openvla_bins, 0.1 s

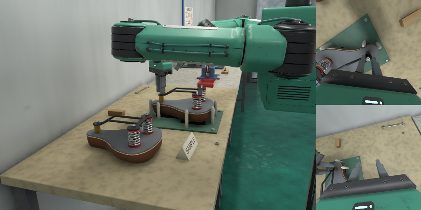R 100 -182 1279, -55 70 46, 36 -30 88, 46. L 13 -64 1144, 3 95 31, -52 -25 82, 20. Base. Camera 414, -3 -95 -31

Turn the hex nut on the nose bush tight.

128 128 128 128 128 128 106 128 128 128 128 128 128 0 128 128 128
